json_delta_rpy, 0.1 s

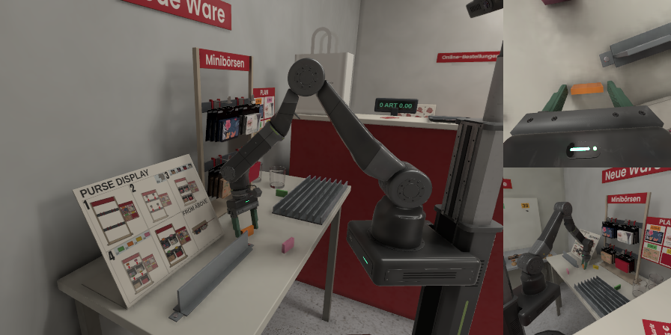R 532 -109 18, -15 15 -98, 70 71 0, 76. Base. Camera 534 813 524, -2 -96 -29, -100 2 1

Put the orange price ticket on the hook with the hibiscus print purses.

{"arm": {"grip": 0.33}}
